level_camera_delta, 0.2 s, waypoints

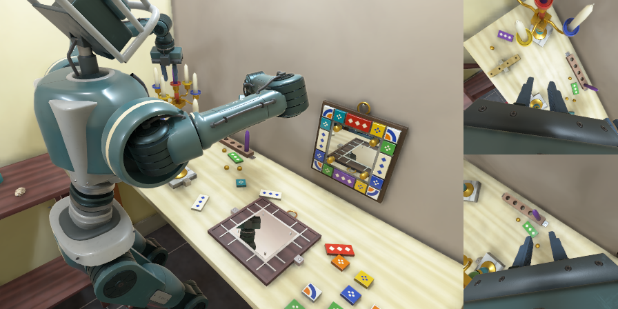R 84 490 1036, 1 87 50, 100 0 -2, 33. L -238 373 1170, 2 97 26, 100 0 -4, 30. Base. Camera 707, 1 53 85, 100 -1 0

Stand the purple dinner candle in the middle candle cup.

R493518559504526499500 L488501516500500500500 B500500500
